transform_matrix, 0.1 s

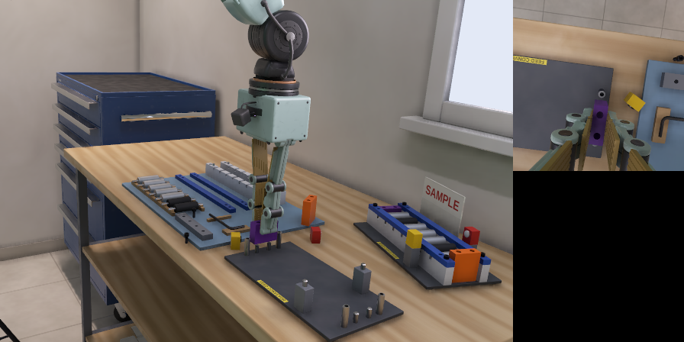R 957 -217 76, 0 0 -100, 1 100 0, 17. Base. Camera 421 -951 429, 55 79 -27, 83 -56 6
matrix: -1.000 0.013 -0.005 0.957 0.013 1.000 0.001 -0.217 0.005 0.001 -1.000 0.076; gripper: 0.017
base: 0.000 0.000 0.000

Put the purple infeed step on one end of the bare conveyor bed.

matrix: -1.000 0.011 0.004 0.957 0.011 1.000 0.001 -0.217 -0.004 0.001 -1.000 0.077; gripper: 0.008
